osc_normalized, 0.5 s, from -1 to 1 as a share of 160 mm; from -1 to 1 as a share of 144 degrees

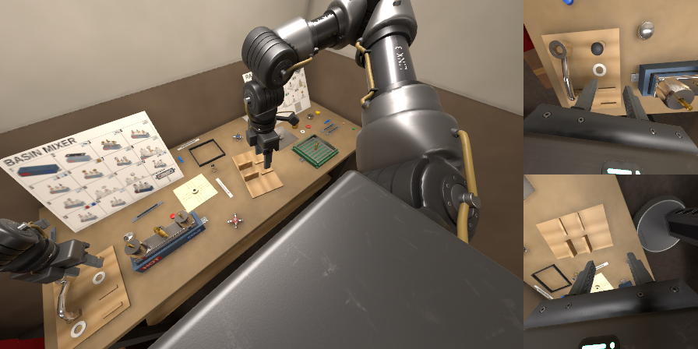R 399 -300 233, 0 0 -100, -96 27 0, 57. L 490 261 106, 0 0 -100, -32 -95 0, 47. Base. Camera 108 -48 644, 47 -40 -79, -65 -76 0

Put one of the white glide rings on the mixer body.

[0.000, 0.000, 0.000, 0.000, 0.000, 0.000, -0.04, 0.031, 0.145, -0.183, -0.001, 0.001, 0.098, 0.15, 0.000, 0.000, 0.000]
